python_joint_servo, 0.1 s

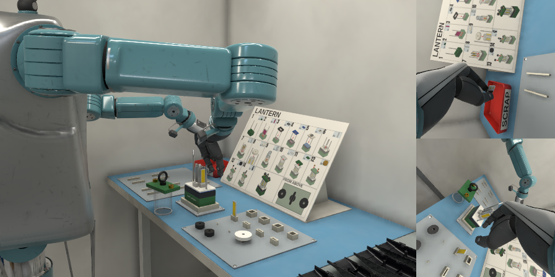R joints 93 33 -105 101 86 -35 -26, 485 -39 146, 26 -1 -97, 2 100 0, 14, tips 15 27 124, 15 68 126, 6 43 74. L joints 57 35 -52 69 36 -46 -9, 672 304 98, 29 35 -89, -84 54 -6, 0, tips 15 -40 124, 17 -52 125, 7 -45 63. Torso joints 342. Base. Camera -88 -911 455, 52 83 -21, 85 -53 1
right.servo_j([1.621, 0.574, -1.831, 1.756, 1.496, -0.608, -0.451])
right.gripper.move(0.014)
right.move_thumb(0.015, 0.027, 0.124)
right.move_index(0.015, 0.068, 0.126)
right.move_middle(0.006, 0.043, 0.074)
left.servo_j([0.993, 0.606, -0.906, 1.204, 0.628, -0.805, -0.162])
left.gripper.move(0.000)
left.move_thumb(0.015, -0.040, 0.124)
left.move_index(0.017, -0.052, 0.125)
left.move_middle(0.007, -0.045, 0.063)
torso.move(0.342)
base.move(0.000, 0.000, 0.000)

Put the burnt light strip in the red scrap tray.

right.move_thumb(0.015, 0.026, 0.124)
right.move_middle(0.006, 0.043, 0.075)
left.servo_j([0.988, 0.560, -0.894, 1.079, 0.480, -0.738, -0.082])
left.move_thumb(0.017, -0.050, 0.120)
left.move_index(0.018, -0.041, 0.121)
